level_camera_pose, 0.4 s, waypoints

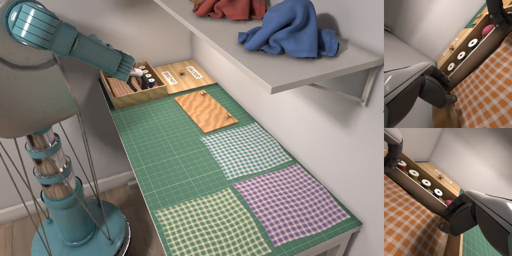R -278 735 1318, 7 99 14, 91 -12 39, 21, tips 15 29 124, 21 65 126, 4 66 125. L -359 735 1500, 8 99 15, -91 13 -39, 20, tips 15 -29 124, 21 -64 125, 4 -64 126. Base. Camera 1587, -2 59 80, 100 4 0
R431684580507599514591488539021t500500500i500500500m500500500 L410684625508599515409513461020t500500500i500500500m500500500 B500500500

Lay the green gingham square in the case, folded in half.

R429673579501599512591494540021i500501500m500499500 L408673624501599512409506460020
